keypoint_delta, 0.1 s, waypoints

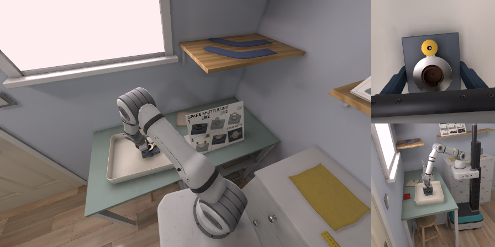R -250 806 482, 25 96 10, 38 0 -93, 90. Base. Head -14 48. Camera 828, 0 74 67, 100 0 0

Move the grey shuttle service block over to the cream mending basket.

R500496499505500487494500514 B500500500 E500500
